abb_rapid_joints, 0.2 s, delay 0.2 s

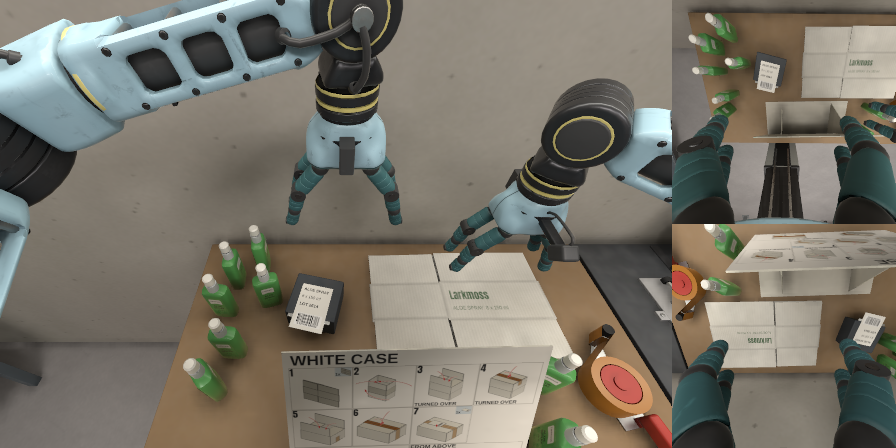R joints 90 67 -81 122 95 -98 -35, 403 -248 363, 0 0 -100, 0 100 0, 112, tips 19 -66 131, 19 66 131, -19 66 131, -19 -66 131. L joints 106 14 -82 92 -74 102 -10, 412 -11 459, 0 0 -100, 0 -100 0, 112, tips 19 66 131, 19 -66 131, -19 -66 131, -19 66 131. Torso joints 906. Base. Head 0 49. Camera 133 -2 743, 66 0 -75, 0 -100 0
T_ROB_R: MoveAbsJ [90.1,66.7,-80.5,121.6,94.9,-98.1,-35.0], vmax, fine, tool0;
T_ROB_R: g_MoveTo 111.7;
T_ROB_R: Set_thumb [18.6,-66.0,131.1];
T_ROB_R: Set_index [18.6,66.0,131.1];
T_ROB_R: Set_middle [-18.6,66.0,131.1];
T_ROB_R: Set_ring [-18.6,-66.0,131.1];
T_ROB_L: MoveAbsJ [106.0,14.4,-81.6,91.8,-73.9,101.5,-9.8], vmax, fine, tool0;
T_ROB_L: g_MoveTo 111.7;
T_ROB_L: Set_thumb [18.6,66.1,131.0];
T_ROB_L: Set_index [18.6,-66.1,131.0];
T_ROB_L: Set_middle [-18.6,-66.1,131.0];
T_ROB_L: Set_ring [-18.6,66.2,131.0];
Set_torso [905.7];
Set_base [0.0,0.0,0.0];
Set_head [0.0,48.7];

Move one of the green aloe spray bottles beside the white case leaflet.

T_ROB_R: MoveAbsJ [90.2,66.6,-80.5,121.7,95.0,-98.2,-34.7], vmax, fine, tool0;
T_ROB_R: Set_thumb [18.6,-65.8,131.2];
T_ROB_R: Set_index [18.6,65.7,131.2];
T_ROB_R: Set_middle [-18.6,65.7,131.2];
T_ROB_R: Set_ring [-18.6,-65.7,131.2];
T_ROB_L: MoveAbsJ [102.4,22.8,-83.4,101.8,-76.4,98.6,-9.4], vmax, fine, tool0;
T_ROB_L: g_MoveTo 92.2;
T_ROB_L: Set_thumb [18.6,54.1,131.0];
T_ROB_L: Set_index [18.6,-54.1,131.0];
T_ROB_L: Set_middle [-18.6,-54.1,131.0];
T_ROB_L: Set_ring [-18.6,54.2,131.0];
Set_head [-0.1,48.7];
